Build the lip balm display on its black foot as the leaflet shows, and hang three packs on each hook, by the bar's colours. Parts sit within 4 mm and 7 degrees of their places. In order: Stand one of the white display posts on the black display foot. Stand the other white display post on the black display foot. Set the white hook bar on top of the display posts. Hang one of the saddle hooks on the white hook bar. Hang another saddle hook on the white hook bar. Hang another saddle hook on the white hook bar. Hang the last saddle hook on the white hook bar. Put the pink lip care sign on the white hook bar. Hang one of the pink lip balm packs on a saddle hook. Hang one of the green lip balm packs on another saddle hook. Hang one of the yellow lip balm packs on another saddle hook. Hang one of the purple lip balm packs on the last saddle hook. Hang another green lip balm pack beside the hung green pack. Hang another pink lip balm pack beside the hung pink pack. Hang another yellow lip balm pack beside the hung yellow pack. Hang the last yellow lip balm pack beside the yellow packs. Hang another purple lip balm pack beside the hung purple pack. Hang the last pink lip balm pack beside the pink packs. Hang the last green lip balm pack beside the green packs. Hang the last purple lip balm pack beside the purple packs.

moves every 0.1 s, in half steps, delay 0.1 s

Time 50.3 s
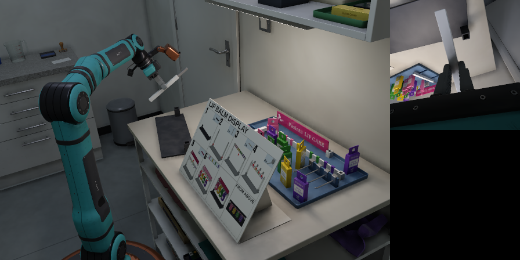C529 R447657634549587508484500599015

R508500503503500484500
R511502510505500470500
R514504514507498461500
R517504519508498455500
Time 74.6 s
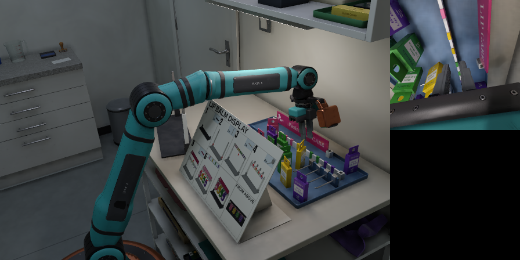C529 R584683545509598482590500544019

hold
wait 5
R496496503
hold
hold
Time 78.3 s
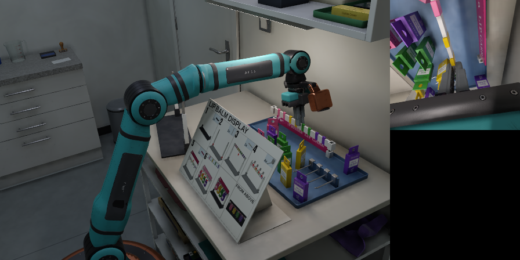C529 R577668551509598481591500541005

R382450576502508501500
R377456572502508501500
R374460568500506500500
R372462564500506500500
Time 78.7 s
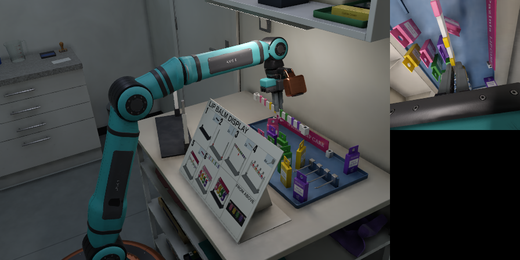C529 R559660564508598481593500536005

R370464560
R368464558501506503500
R366466558
R367468557501506503500
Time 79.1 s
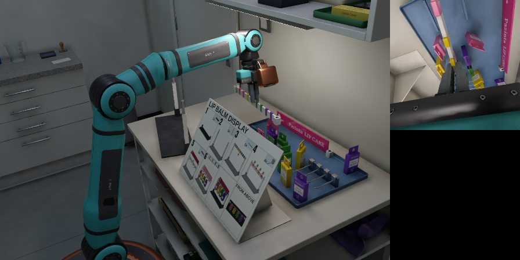C529 R537654575508598480594499533005

R368468558500506500500
R367468557500506500500
R368468556500506500500
R368466555502506501500
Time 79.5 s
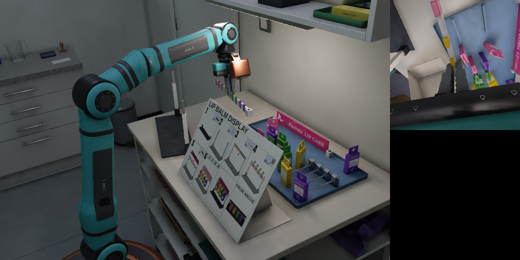C529 R515649585507598480595499530005

R369466554501506502500
R368464553501506502500
R367462552501508502500
R366462550501510502500
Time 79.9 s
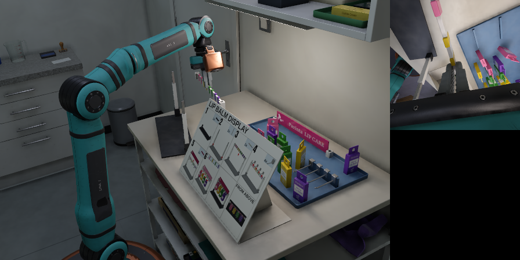C529 R493643594506598480596499526005

R371460545502512501500
R379466541500512502500
R405478530500510502500
R432492521500508502500
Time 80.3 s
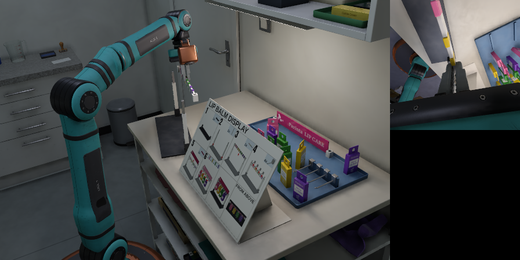C529 R472637602505598480598499520005

R466500510
hold
hold
hold
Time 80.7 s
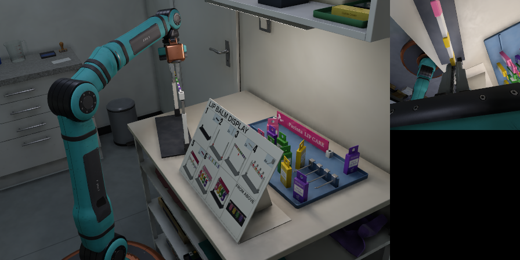C529 R463637605504598479599500517005

hold
hold
R499498496
R501498494
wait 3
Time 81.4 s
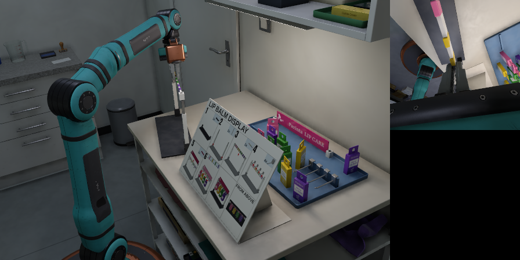C529 R463637605503598480599500517005

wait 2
R501500496
R501504496
R501506496
R500508498
R498510498
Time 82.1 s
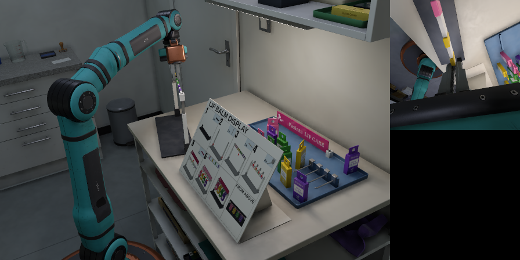C529 R464638605503598480599500517005

hold
hold
hold
R500508498
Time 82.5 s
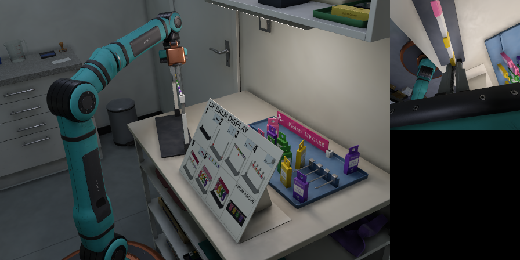C529 R464639605504598480599500517005

R500520498
R500532498
R498536498
R498538498
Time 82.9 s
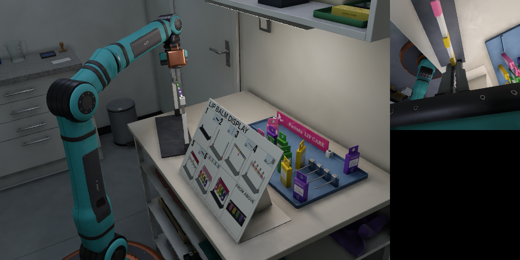C529 R464642605503598479599500517005

R498536498
R501534496
R501530496
R499520496
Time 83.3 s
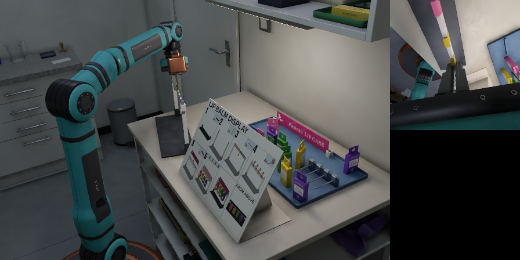C529 R464649605504598480599500517005

R498510498
hold
hold
hold
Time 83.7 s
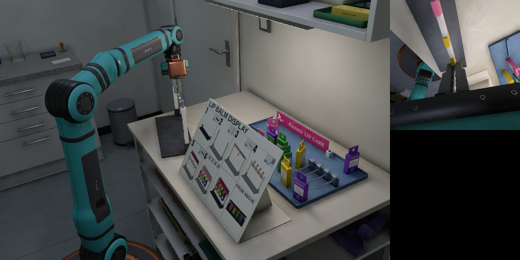C529 R464652605504598479599500517005

R500498498502500500515
hold
hold
hold
hold
